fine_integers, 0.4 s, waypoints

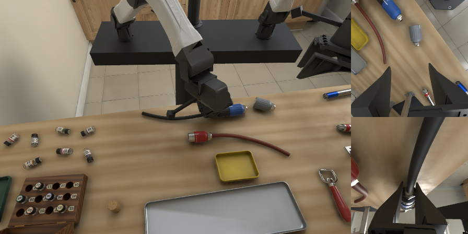R 436 37 800, -17 58 -80, -98 -16 9, 23. L 408 271 972, 14 -16 -98, -87 45 -20, 70. Camera 833 -88 1344, -58 0 -82, 1 100 -1
43564,3683,80046,-20282,17699,7587,2302,40830,27113,97194,-15858,26432,-3307,6964

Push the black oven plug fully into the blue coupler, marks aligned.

43708,3785,79648,-20193,17573,7610,1302,40828,27113,97194,-15858,26432,-3308,6939
